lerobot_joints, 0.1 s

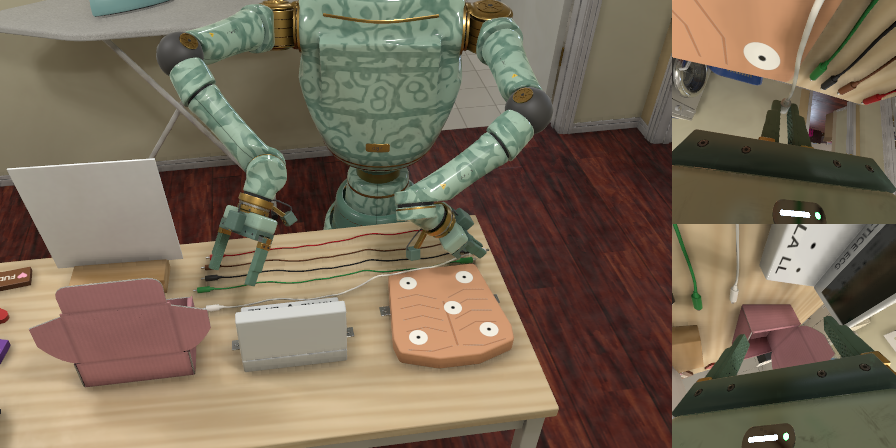R joints 115 33 -134 98 65 -70 -29, 635 -269 129, 66 -28 -70, 59 76 25, 105. L joints 96 15 -115 77 136 -137 42, 489 221 75, -20 67 -72, -96 -29 -1, 11. Torso joints 299. Base. Camera 1572 27 1080, -75 -7 -66, -8 100 -2
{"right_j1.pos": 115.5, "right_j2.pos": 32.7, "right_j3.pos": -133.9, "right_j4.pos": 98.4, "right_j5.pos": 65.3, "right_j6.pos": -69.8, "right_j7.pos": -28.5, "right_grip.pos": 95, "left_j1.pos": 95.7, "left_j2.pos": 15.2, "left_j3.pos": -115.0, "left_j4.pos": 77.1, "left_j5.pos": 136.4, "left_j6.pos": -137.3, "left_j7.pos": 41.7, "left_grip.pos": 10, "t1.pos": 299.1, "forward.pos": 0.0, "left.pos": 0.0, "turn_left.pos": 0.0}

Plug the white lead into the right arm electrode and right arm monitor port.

{"right_j1.pos": 107.1, "right_j2.pos": 29.1, "right_j3.pos": -126.3, "right_j4.pos": 87.6, "right_j5.pos": 82.1, "right_j6.pos": -89.4, "right_j7.pos": -21.1, "right_grip.pos": 95, "left_j1.pos": 95.8, "left_j2.pos": 15.3, "left_j3.pos": -115.0, "left_j4.pos": 77.3, "left_j5.pos": 136.6, "left_j6.pos": -137.3, "left_j7.pos": 41.7, "left_grip.pos": 0, "t1.pos": 298.3, "forward.pos": -0.1, "left.pos": 0.1, "turn_left.pos": 0.0}
